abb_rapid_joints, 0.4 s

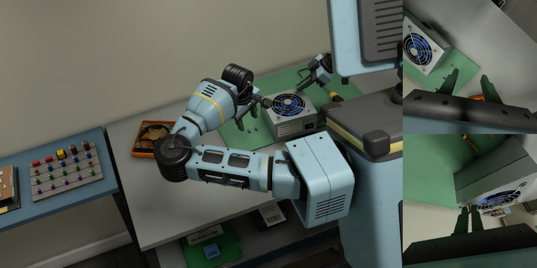R joints 101 23 -88 80 94 -42 -18, 605 27 120, 24 68 -70, -93 36 3, 8. L joints 115 65 -85 121 -88 85 -97, 443 279 191, 13 -13 -98, -45 87 -17, 52. Torso joints 440. Base. Camera -572 575 1235, 69 -10 -71, -26 -96 -13
T_ROB_R: MoveAbsJ [101.0,23.0,-87.5,80.1,94.1,-42.0,-18.1], vmax, fine, tool0;
T_ROB_R: g_MoveTo 8.4;
T_ROB_L: MoveAbsJ [114.9,65.3,-84.9,120.7,-87.5,85.2,-96.7], vmax, fine, tool0;
T_ROB_L: g_MoveTo 51.5;
Set_torso [439.9];
Set_base [0.0,0.0,0.0];

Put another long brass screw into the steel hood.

T_ROB_R: MoveAbsJ [101.0,23.0,-87.5,80.1,94.1,-41.9,-18.1], vmax, fine, tool0;
T_ROB_R: g_MoveTo 23.4;
Set_base [-0.1,0.1,0.0];
